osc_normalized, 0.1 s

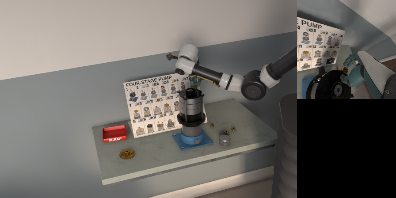R 502 -436 279, 0 0 -100, -20 -98 0, 32, tips 15 23 124, 24 70 126, 6 70 125, -10 40 66, -22 39 60. Base. Camera 259 943 880, 30 -85 -43, -95 -29 -9

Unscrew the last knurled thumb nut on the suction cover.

[0.000, 0.000, 0.000, 0.000, 0.001, -0.007, 0.38, 0.000, 0.012, 0.003, 0.000, -0.019, 0.000, 0.000, -0.022, -0.003, 0.000, 0.000, 0.000, 0.000, 0.000, 0.000, 0.000, 0.000, 0.000]
